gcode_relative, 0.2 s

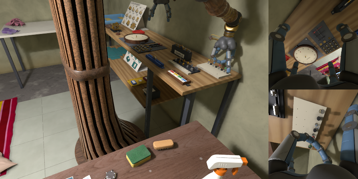R 714 -290 956, 0 0 -100, 82 -58 0, 0, tips 0 -9 163, 137 0 165, 0 10 163, -139 0 162. L 665 337 1144, 0 0 -100, 0 -100 0, 195, tips 0 110 179, 110 0 179, 0 -110 179, -110 0 179. Base. Camera -324 -927 1447, 42 72 -55, 87 -50 0

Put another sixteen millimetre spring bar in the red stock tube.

T1 G91 G1 X0.2 Y0.0 Z1.1
T2 G91 G1 X-1.1 Y0.4 Z0.6
